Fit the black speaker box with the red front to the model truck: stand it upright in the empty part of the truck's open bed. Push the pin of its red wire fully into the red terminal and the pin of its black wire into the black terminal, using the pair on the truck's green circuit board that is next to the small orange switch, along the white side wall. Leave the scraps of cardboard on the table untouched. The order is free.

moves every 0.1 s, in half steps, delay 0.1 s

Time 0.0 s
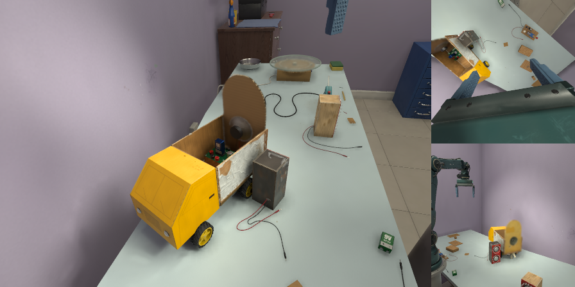C536 R541519318500600500548500412110

hold
R497510510500506500500
R494528525500516500500
R490548544500530500500
R487566560500542500500
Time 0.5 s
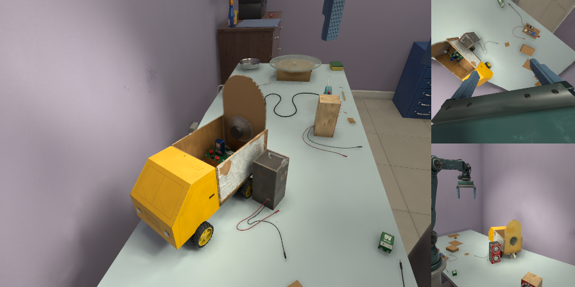C536 R541522320500600500544500410110

R486576568500548500500
R484582575500552500500
R483586578500554500500
R483586578500554500500
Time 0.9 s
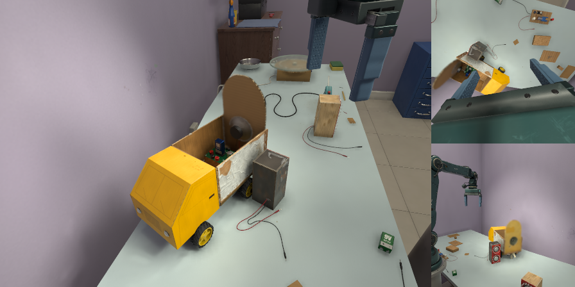C536 R537538335500600500509500400110

R483586578501554502500
R483586578501554502500
R483586578502554499500
R483586578502554499500
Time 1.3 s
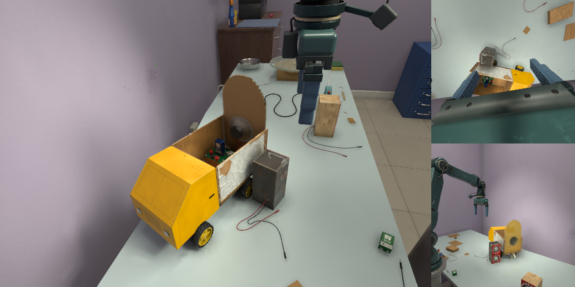C536 R534556351500600500472499404110

R484588575500550500500
R483590574501546502500
R486594568500536500500
R487598562500524500500
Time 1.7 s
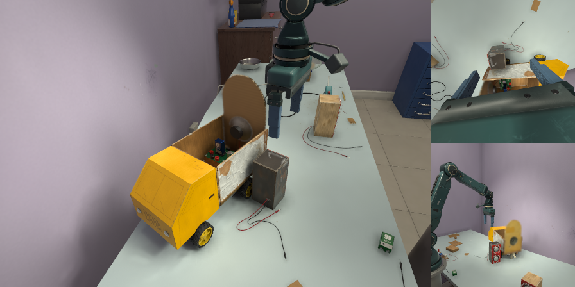C536 R531573366500600500441500419110

R490596550500512500500
R490590539503506501500
R493574528
R495554521
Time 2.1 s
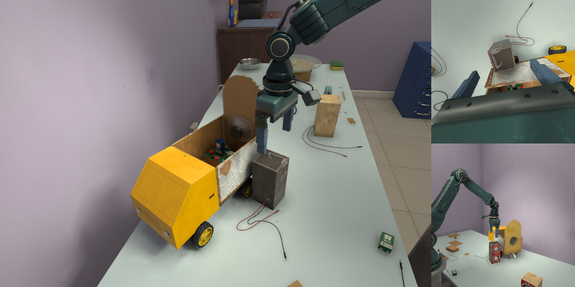C536 R528592376500600500434500424110

R498530513
R498514507
hold
hold
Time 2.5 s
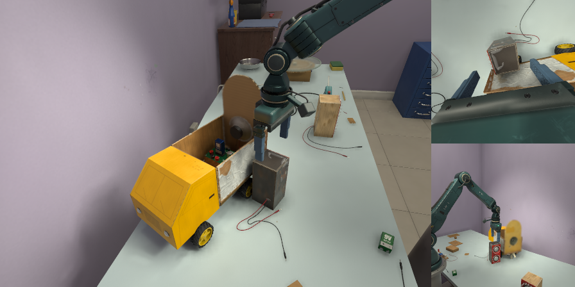C536 R528598378500600500434500424110

hold
R501518497500498500492
R502538499
R502550499500496500500
R500548500
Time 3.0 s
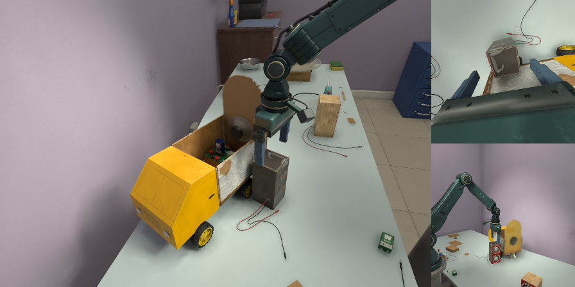C536 R528603378500600500435500424104

R500542500
R500534500
R500520500
hold
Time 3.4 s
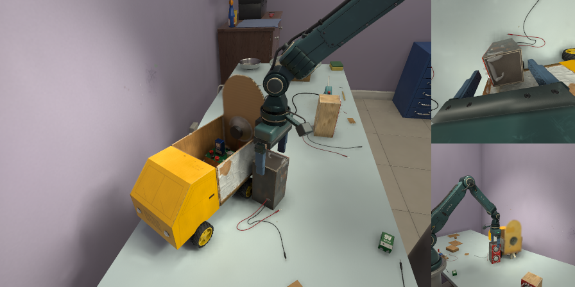C536 R528610378500600500436500423102

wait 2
R500500500500500500460
R500500500500500500460
R500500500500500500460
hold
R500500500500500500460
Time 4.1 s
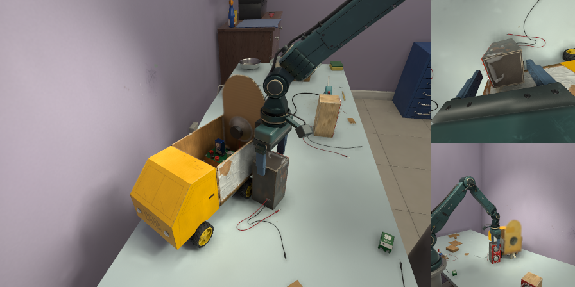C536 R528611378500600500436500423085

R500500500500500500460
R500500500500500500490
R500500500500500500490
R500500500500500500490
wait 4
R500476500
R500448500
R498416501
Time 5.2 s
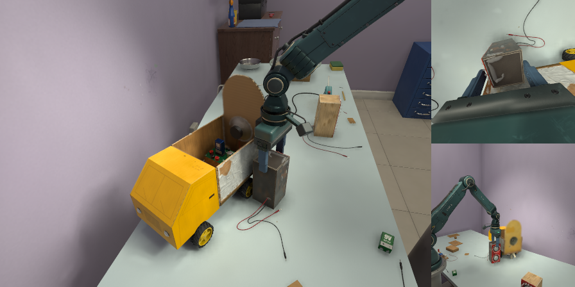C536 R528608378500600500436500423078

R500396500
R500382500
R500380500
R500376500
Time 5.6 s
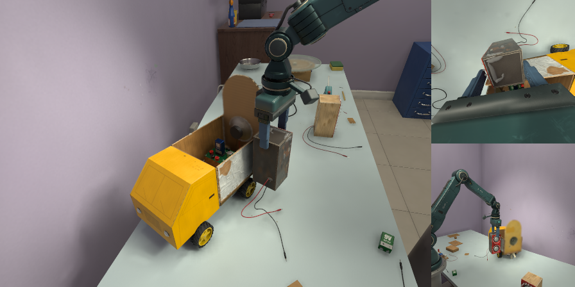C536 R528588378500600500436500423078

R500376500
R497376499500496500500
R494384494500488500500
R482412479500464500500
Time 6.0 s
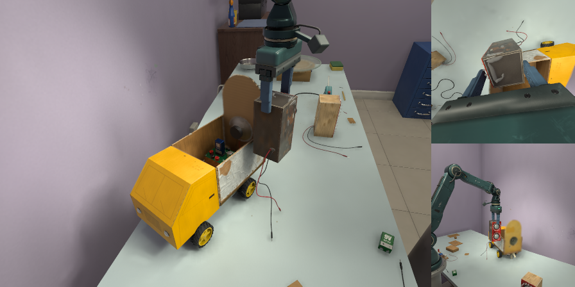C536 R528563378500600500437500422078

R470448464500440500500
R461480454500424500500
R458496453500420500500
R453504461500418500500
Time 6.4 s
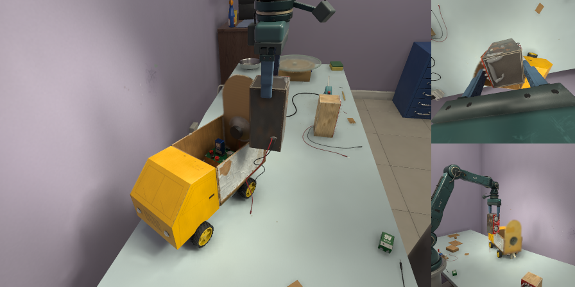C536 R522553370500600500474500403078

R445506470500418500500
R434506487500420500500
R425506498500420500500
R419506509498420501500
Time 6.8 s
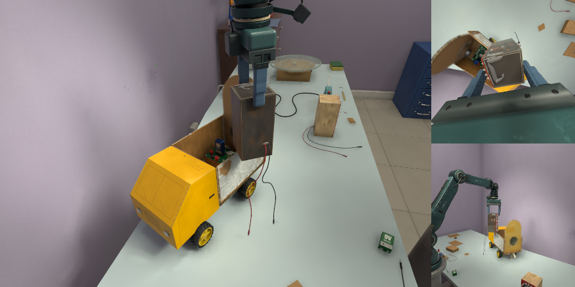C536 R511555366500600500529500404078

R417506512498418501500
R424506514500422500500
R432506513501426502500
R447504512501430502500
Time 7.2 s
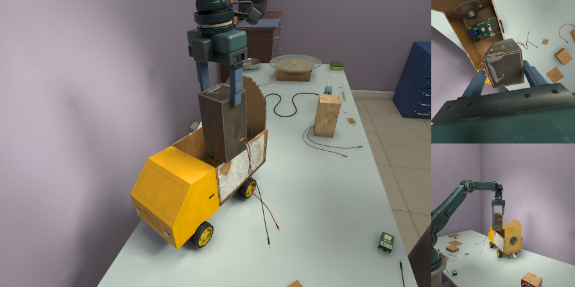C536 R495556368500600500575499434078

R465502510501432502500
R477500508500428500500
R487500511498424501500
R493500511500420500500
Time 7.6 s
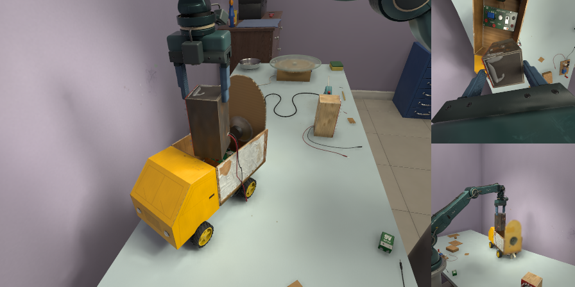C536 R488556370500600500597500477078

R495498510500418500500
R495498510500418500500
R497500510500420500500
R497498510500422500500
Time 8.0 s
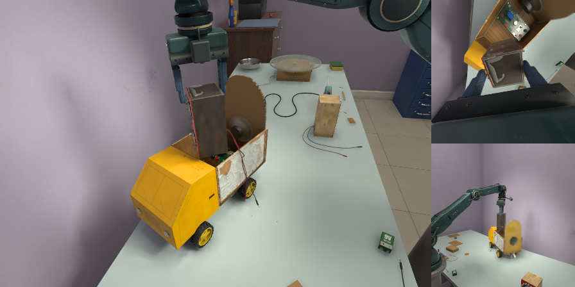C536 R487557372500600500595500531078

R497498510500428500500
R496500508500440500500
R498500505501456502500
R497500503500472500500
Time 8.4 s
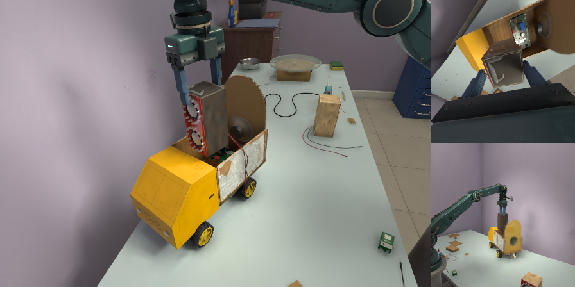C536 R487557374500600500571500570078

R499498503500486500500
hold
R502498499
hold
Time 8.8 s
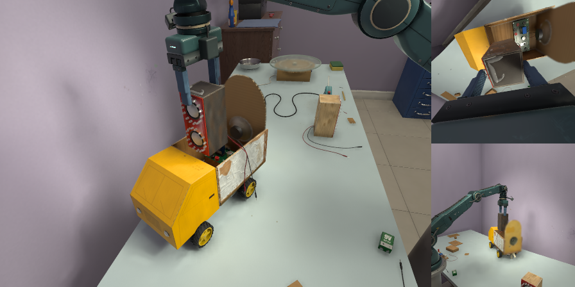C536 R487557374500600500564500577078

hold
hold
hold
hold
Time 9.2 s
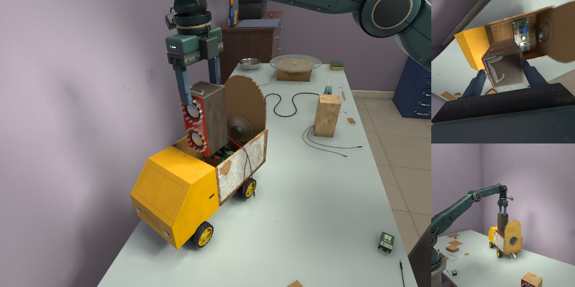C536 R487557374500600500564500577078

hold
hold
hold
hold
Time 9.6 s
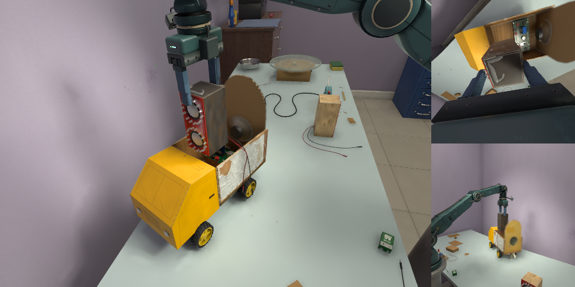C536 R487557374500600500564500577078

hold
hold
hold
hold
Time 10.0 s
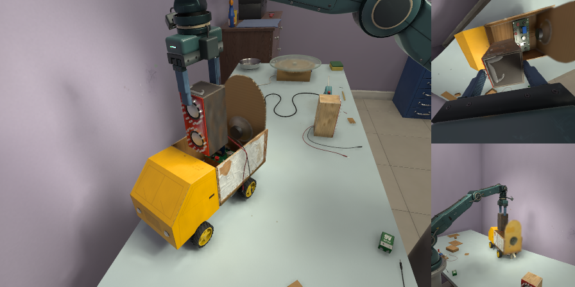C536 R487557374500600500564500577078

hold
hold
R496522508
R493550517
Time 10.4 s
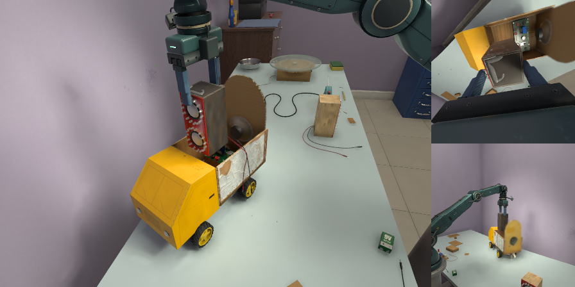C536 R487557374500600500564500577078

R484580527
R475596532
R467604533
R468596530
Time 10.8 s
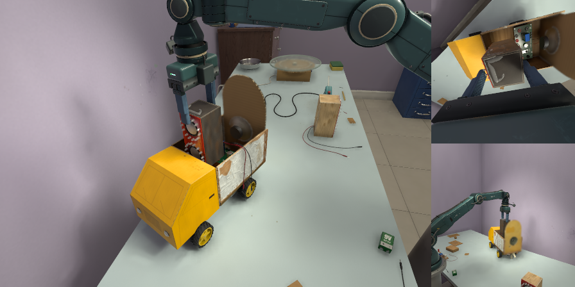C536 R484571378500600500564500577078

R475580519
R487564511
R495544504
R500530500
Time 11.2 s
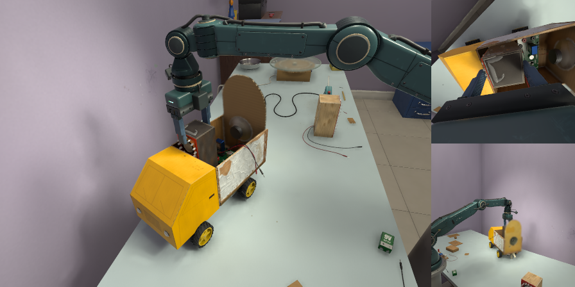C536 R479588383500600500564500576078

R500514500
hold
hold
hold
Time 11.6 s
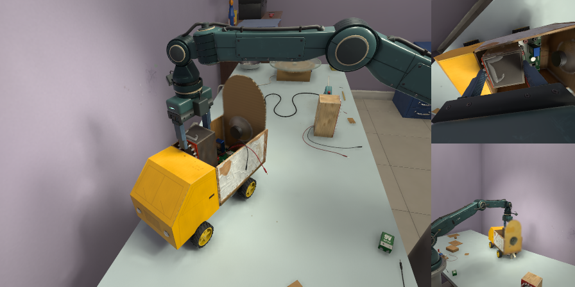C536 R479591383500600500564500577078

hold
hold
hold
hold
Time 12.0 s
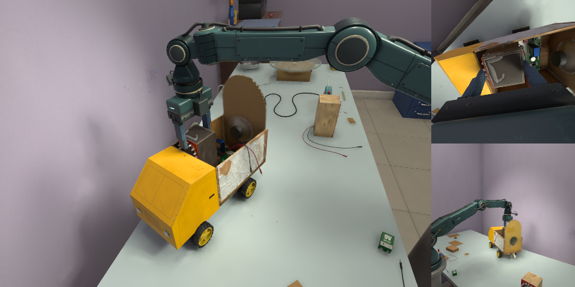C536 R479591383500600500564500577078

hold
hold
hold
hold
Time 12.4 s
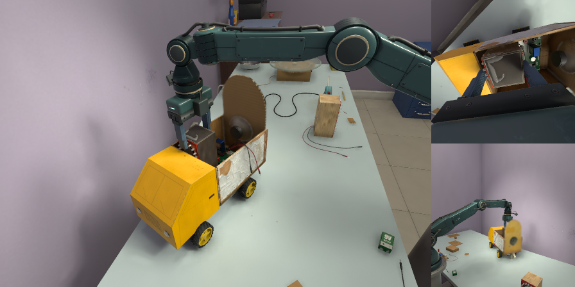C536 R479591383500600500564500577078

hold
hold
R500500500500500500532
hold
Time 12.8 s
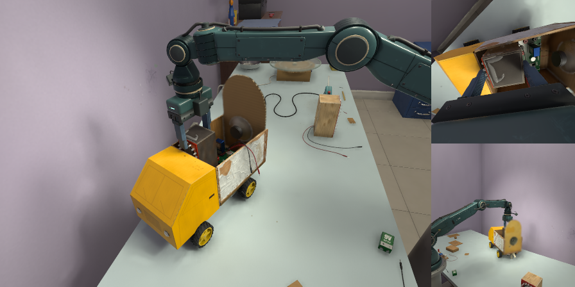C536 R479591383500600500564500577078

hold
hold
hold
hold
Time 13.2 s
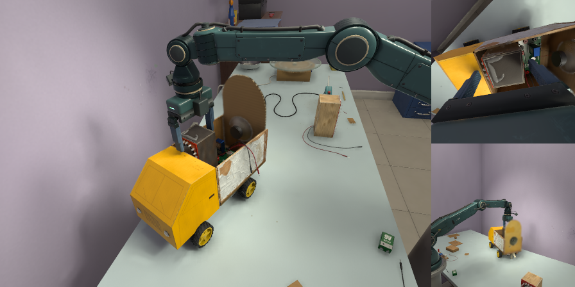C536 R479591383500600500564500577110

hold
R503482497500502500500
R508458493
R517444481500526500500
R529448469500560500500
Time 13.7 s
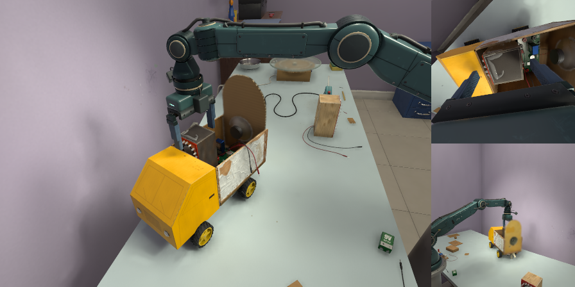C536 R479588382500600500565500576110

R535460460500588500500
R537474460500598500500
R536484462500598500500
R536488462500598500500
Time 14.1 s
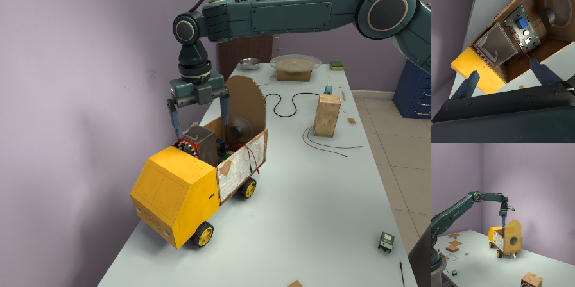C536 R485579375499600500594500534110

R536492462500596500500
R534500463499596498500
R532506464499596498500
R532510464500596500500
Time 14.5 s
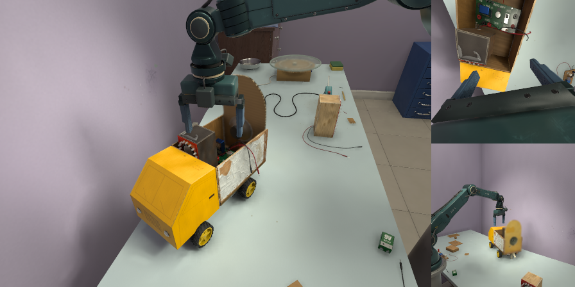C536 R492578368500600500595501468110

R534510465500598500500
R534512465500596500500
R534512463498596501500
R532514464498596501500
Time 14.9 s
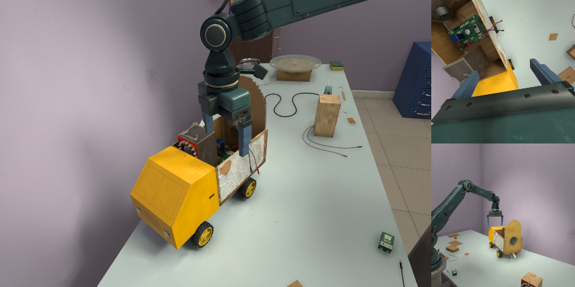C536 R499580361500600500555500416110

R534518465500596500500
R534524465499596498500
R538550463500596500500
R540580463500594500500
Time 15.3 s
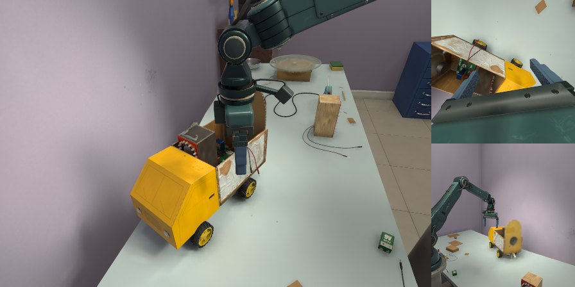C536 R506584353500600500492500400110

R538596468500578500500
R529594475498562501500
R518580485498538501500
R506558494
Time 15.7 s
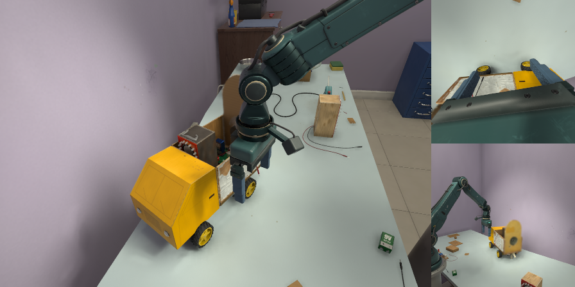C536 R513601347500600500441500419110

R500532500
R500512500
hold
hold
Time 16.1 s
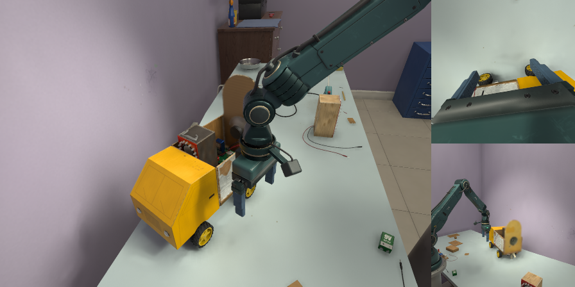C536 R514609346499600500435500424110

hold
R508500523500500500460
R518502545500500500460
R525504565500500500460
R526504569
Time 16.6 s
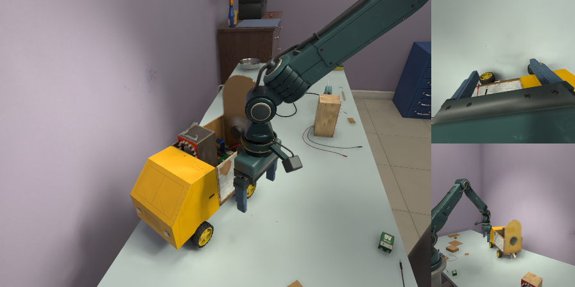C536 R515609350500600500435500424110

R524502562
R518502545502500499460
R510500524502500499470
R505500509
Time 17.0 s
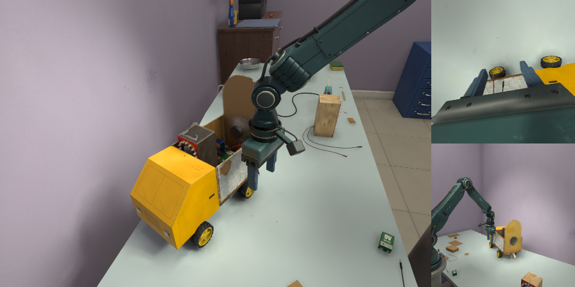C536 R520609362499600500435499424070

R501500502
hold
hold
hold
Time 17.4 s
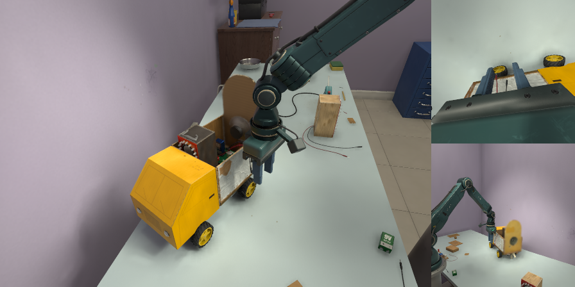C536 R520610363500600500435500424040

hold
R488496508500500500486
R477492519
R471492525
R472494522
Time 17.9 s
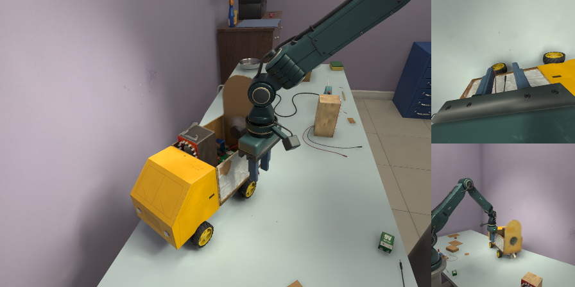C536 R518609366500600500435500424038

R476498521
R479500518
R487500511
hold
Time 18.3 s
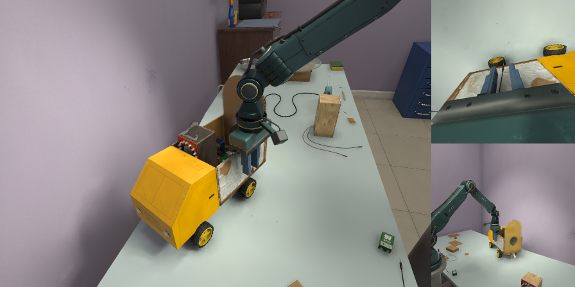C536 R513608370500600500435500424026

hold
hold
hold
hold
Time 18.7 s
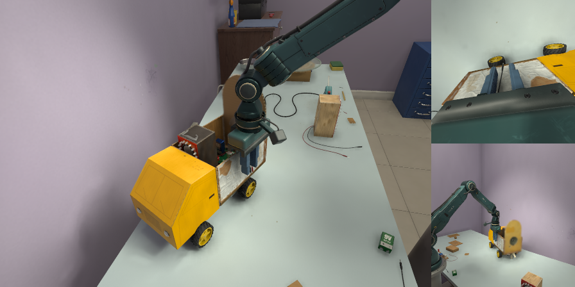C536 R512608370500600500435500424026

hold
hold
hold
R501500502500500500474
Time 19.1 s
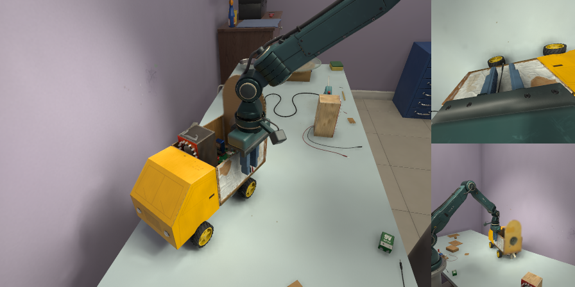C536 R512608370500600500435500424026

hold
hold
hold
hold
